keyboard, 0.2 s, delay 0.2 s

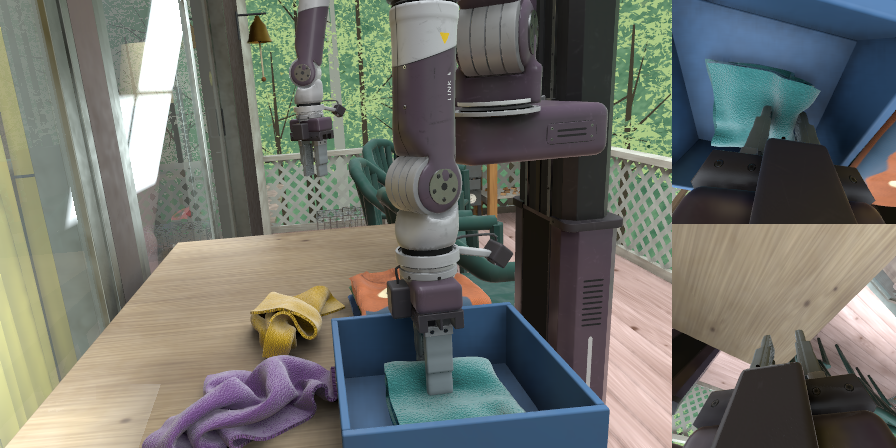R -64 190 1216, 1 100 0, -76 1 65, 32. L 89 332 540, 2 100 -5, -8 5 100, 36. Base. Camera 373, -2 26 97, 100 8 0

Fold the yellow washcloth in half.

L> d1 r7 w3 i1
